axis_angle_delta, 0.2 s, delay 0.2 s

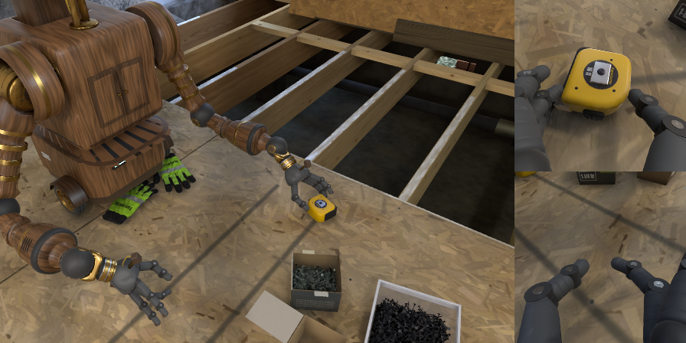R 555 -261 97, 59 59 -55, 69 -72 -4, 26, tips 0 -23 145, 23 100 131, 0 21 147, -23 100 131. L 680 316 40, 82 -17 -55, -20 -98 0, 77, tips 0 44 145, 23 -66 147, 0 -51 146, -23 -66 147. Camera 1150 -630 1015, -47 62 -63, 80 60 -1

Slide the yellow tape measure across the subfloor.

right gripper: 2.6; thumb: 0.0 0.0 0.0; index: 0.0 0.3 -0.3; middle: 0.0 0.0 0.0; ring: 0.0 0.3 -0.3
left position: -0.4 0.1 1.2; gripper: 11.0; thumb: 0.0 2.0 0.1; index: 0.0 -0.8 0.0; middle: 0.0 -1.4 0.1; ring: 0.0 -0.8 0.0
